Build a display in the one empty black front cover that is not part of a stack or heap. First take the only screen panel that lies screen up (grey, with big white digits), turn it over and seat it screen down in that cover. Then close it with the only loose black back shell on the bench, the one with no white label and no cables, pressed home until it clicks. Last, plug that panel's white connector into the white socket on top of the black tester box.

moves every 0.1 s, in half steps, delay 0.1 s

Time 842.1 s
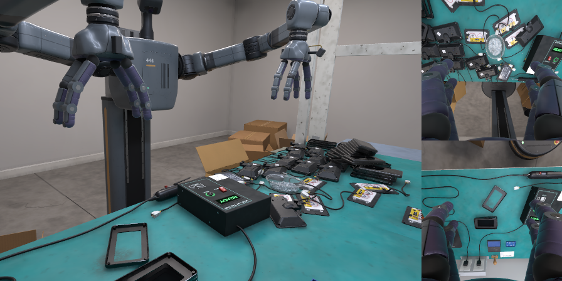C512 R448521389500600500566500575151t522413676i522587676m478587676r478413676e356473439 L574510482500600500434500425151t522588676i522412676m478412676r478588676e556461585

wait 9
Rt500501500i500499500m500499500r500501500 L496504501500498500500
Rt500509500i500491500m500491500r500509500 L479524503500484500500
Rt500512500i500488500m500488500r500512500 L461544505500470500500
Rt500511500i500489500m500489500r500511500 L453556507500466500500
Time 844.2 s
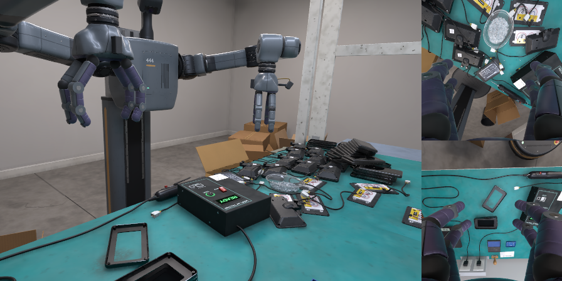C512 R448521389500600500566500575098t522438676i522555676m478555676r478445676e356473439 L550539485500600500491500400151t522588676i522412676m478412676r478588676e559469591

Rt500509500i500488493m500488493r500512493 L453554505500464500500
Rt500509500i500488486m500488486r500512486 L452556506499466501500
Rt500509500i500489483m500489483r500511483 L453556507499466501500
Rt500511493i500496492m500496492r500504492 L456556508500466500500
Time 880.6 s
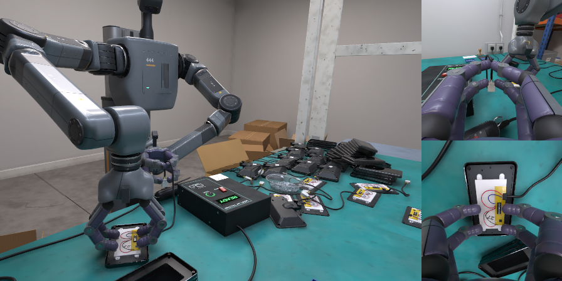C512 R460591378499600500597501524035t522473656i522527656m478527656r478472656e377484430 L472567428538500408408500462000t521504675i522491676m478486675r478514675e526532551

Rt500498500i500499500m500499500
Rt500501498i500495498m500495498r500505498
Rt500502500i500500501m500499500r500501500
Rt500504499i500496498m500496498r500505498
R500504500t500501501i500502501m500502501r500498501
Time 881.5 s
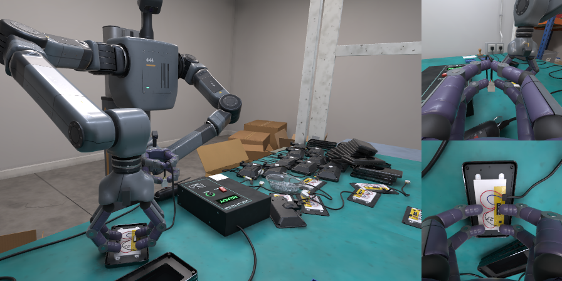C512 R460592378500600500597500524027t522476656i522522654m478524655r478476656e378484430 L472566428538500408408500462000t521504675i522491676m478486675r478514675e526532551

R497520500i500504503
Ri500504505
Ri500505505
Ri500505506m500500501
R500498500t500501501i500506506
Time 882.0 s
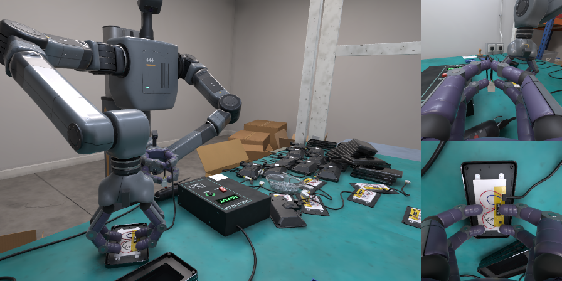C512 R460593378500600500597500524027t522476655i522522653m478524655r478476655e378485430 L472566429538500408408500462000t521504675i522491676m478486675r478514675e526532551

R505460503499496501500i500506507
R522428510499490499500t500494501i500514505m500507500r500493501
R537414518499486499500t500493500i500507499r500494500e501468501
R552422526500480500500i500503497e517472498
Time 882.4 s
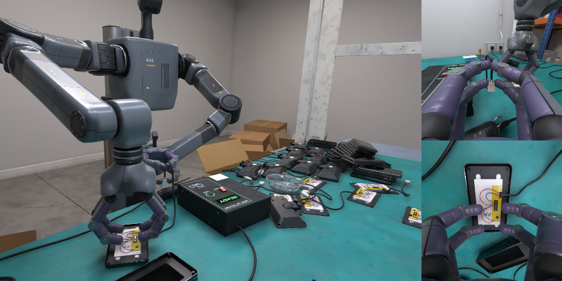C512 R462585379501600500596499528034t522475656i522528659m478525656r478475656e376483430 L472567428538500408408500462000t521505675i522491676m478486675r478514675e526532551

R568434531500474497500i500498497m500502500e530480495
R578448533500470497500i500498498
R582454534500470497500
R584460537500468497500
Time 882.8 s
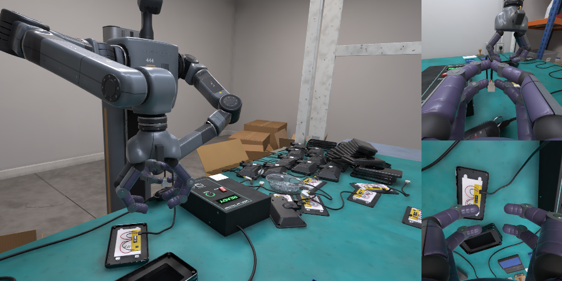C512 R476570385503600500589498545042t522469656i522531656m478531656r478470656e382478430 L472567428538500408408500462000t521505675i522491676m478486675r478514675e526532551

R587472540500466497500
R590482540499464496500
R591490539500464494500
R593496540500464494500e569498502
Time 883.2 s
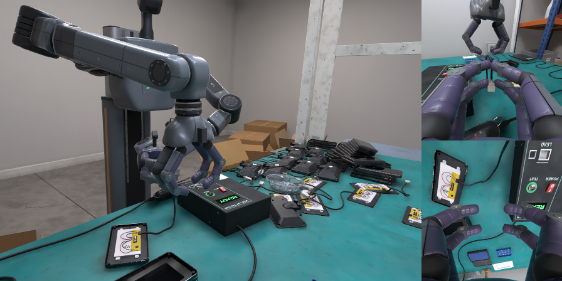C512 R495564394505600501575496566042t522469656i522531656m478531656r478470656e394476429 L472566428538500408408500462000t521505675i522491676m478486675r478514675e526532551

R593500540499466496500e575500505
R593500540499466496500e573502510
R593500543500464494500
R593500540499464493500
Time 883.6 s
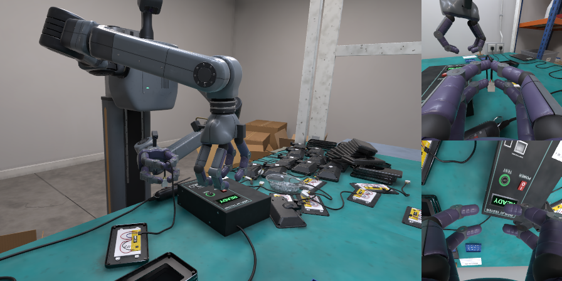C512 R516563403507600503554494584042t522469656i522531656m478531656r478470656e411476430 L472567428538500408408500462000t521505675i522491676m478486675r478514675e526532551

R593500540497464494500
R590502540499464496500
R590502540499466496500
R586508539497468494500
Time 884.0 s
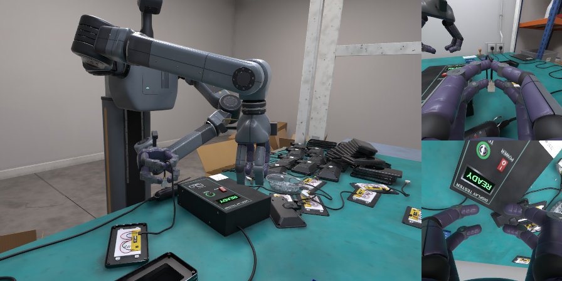C512 R536563412509599505529492595042t522469656i522531656m478531656r478470656e429479435 L472567428538500408408500462000t521505675i522491676m478486675r478514675e526532551

R580514536499470493500
R573520531499472496500
R565528528499474496500
R562534527499476496500
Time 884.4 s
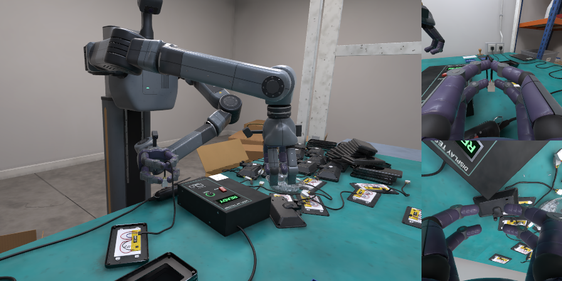C512 R554566420510599508505492600042t522469656i522531656m478531656r478470656e446485444 L472567428538500408408500462000t521505675i522491676m478486675r478514675e526532551

R558538523499478496500
R546530518497484497500
R522514507497494497500
hold
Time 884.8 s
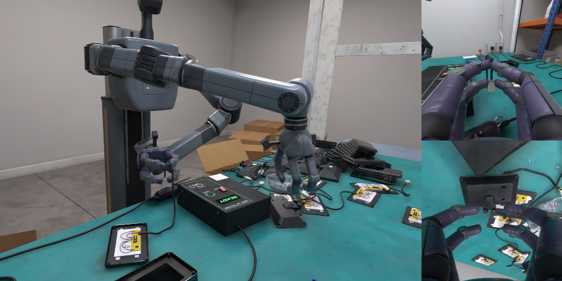C512 R566574426511599510488491599042t522469656i522531656m478531656r478470656e460494457 L472567428538500408408500462000t521505675i522491676m478486675r478514675e526532551

hold
hold
hold
R500528500
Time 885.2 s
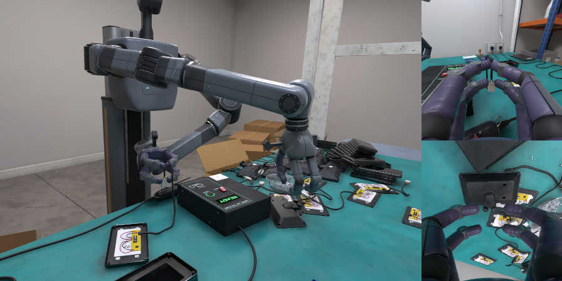C512 R566574426512599509488492599042t522469656i522531656m478531656r478470656e460494457 L472567428538500408408500462000t521505675i522491676m478486675r478514675e526532551

R497554500
R497558500
R499546499
R500536500
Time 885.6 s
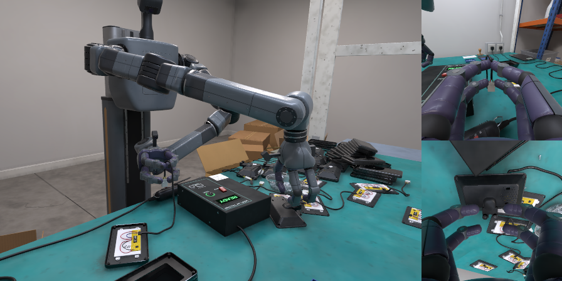C512 R566583425512599509488492599042t522469656i522531656m478531656r478470656e462499460 L472567428538500408408500462000t521505675i522491676m478486675r478514675e526532551

R501526501
R501514501
hold
hold
